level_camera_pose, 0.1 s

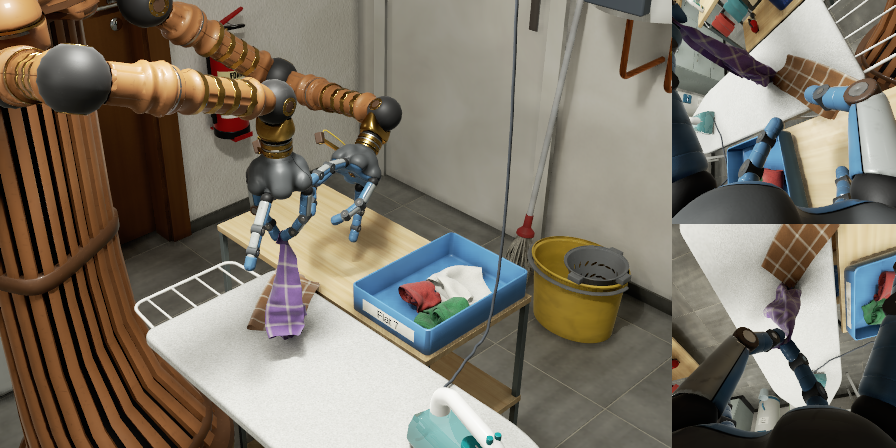R -126 970 1574, 0 100 0, 93 0 -36, 0, tips 0 -12 179, 146 0 157, 0 6 175, -146 0 157. L -34 1075 1818, -46 57 -68, -83 0 56, 45, tips 0 50 179, 139 0 161, 0 -15 179, -140 0 160. Base. Camera 2124, -1 52 86, 100 2 0
R468742644500600500593500464000t500500500i500500500m500500500r500500500 L491769705454557432417500556045t500500500i500500500m500500500r500500500 B500500500

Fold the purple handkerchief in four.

Rt500511494m499493496 Li501500499r499499499
